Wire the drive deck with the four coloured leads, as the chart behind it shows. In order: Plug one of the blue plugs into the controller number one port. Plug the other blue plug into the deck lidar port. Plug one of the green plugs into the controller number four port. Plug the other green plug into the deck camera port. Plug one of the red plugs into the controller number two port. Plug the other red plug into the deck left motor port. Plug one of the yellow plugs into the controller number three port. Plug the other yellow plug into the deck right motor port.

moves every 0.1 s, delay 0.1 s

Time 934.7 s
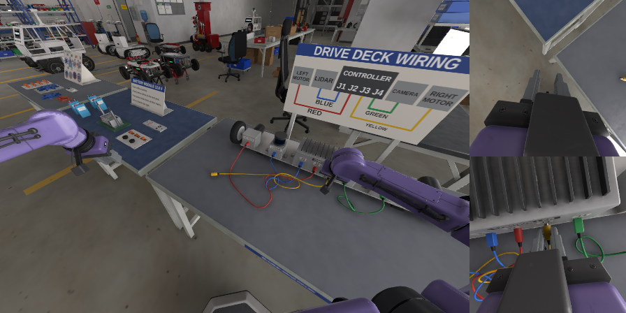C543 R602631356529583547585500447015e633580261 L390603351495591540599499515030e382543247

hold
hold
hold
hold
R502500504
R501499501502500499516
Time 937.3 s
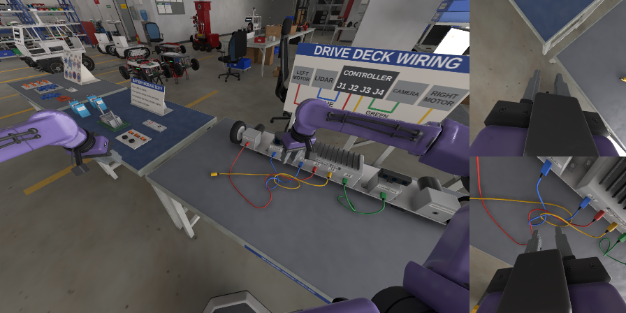C543 R547607357496599513593498536031e605546291 L390604350494591540599500515030e381543246

R425511516504458505500e462511533
R425519517509458509500e469520530
R425524516510459513500e474527527
R424526516510459515500e473533527
R424527515509459517500e471539526
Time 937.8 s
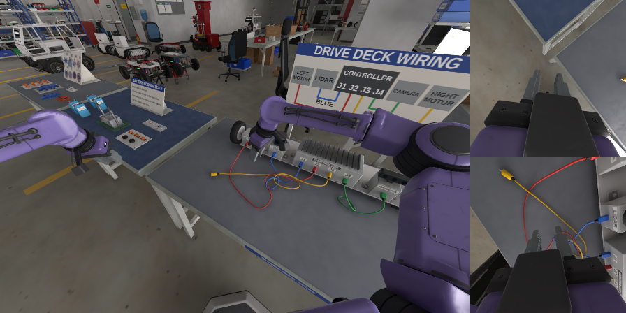C543 R515612363480597513556500583031e590554304 L390604350494591540599500515030e381543246

R425529514508460518500e467544525
R429533512506463518500e463547522
R436535510504468518500e461549518
R450532507502476515500
R465525505501483512500
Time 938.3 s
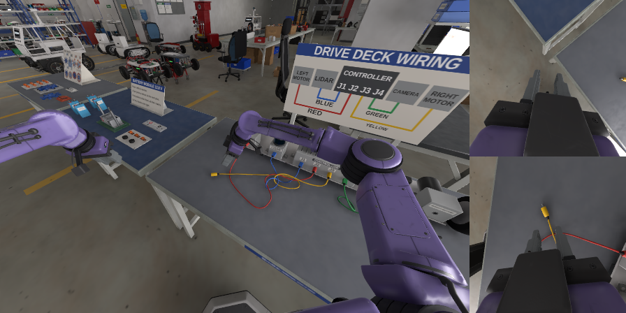C543 R486625368453588502505501600031e574572313 L390604350494591540599499515030e381543246

R480514503501491507500
hold
R497501500
hold
hold
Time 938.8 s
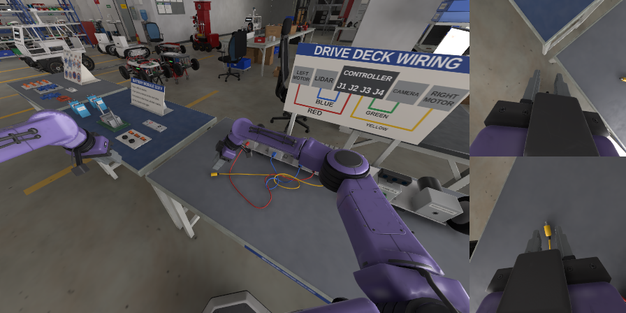C543 R479630369446584497494500600031e570577314 L390604350494591540599499515030e381543246

R499507500500499500500
R498513499500497500500
R497524497500496500500
R497530497500495500500
R497531497500496500500
